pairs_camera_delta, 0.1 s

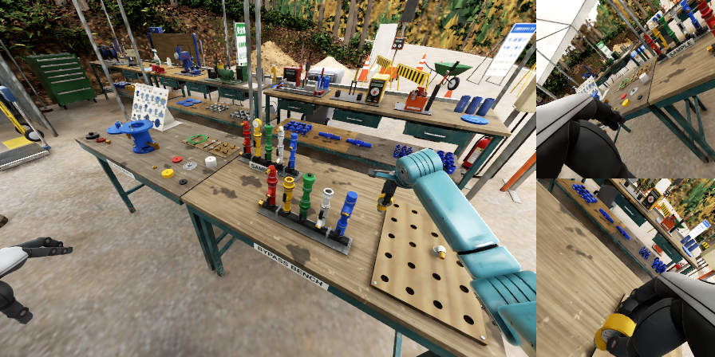R 391 68 656, 0 79 61, 53 -52 67, 17, tips 15 30 124, 24 62 126, 6 62 125. L -431 197 382, -1 60 80, 3 80 -60, 96, tips 15 12 123, 21 -106 124, 4 -106 125. Base. Head -8 38. Camera 620, 0 -79 -61

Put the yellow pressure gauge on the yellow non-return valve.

R: position x=-48 y=-33 z=+4 rotation rx=+0.0 ry=-0.1 rz=+0.0 grip=-15 thumb thumb_x=+1 thumb_y=+13 thumb_z=-3 index index_x=-1 index_y=-7 index_z=-2 middle middle_x=+0 middle_y=-7 middle_z=-3 | L: position x=+0 y=+0 z=+0 rotation rx=+0.0 ry=+0.1 rz=+0.0 | base forward=+0 left=+0 turn_left=+0.0 | head pan=+0.1 tilt=+0.0
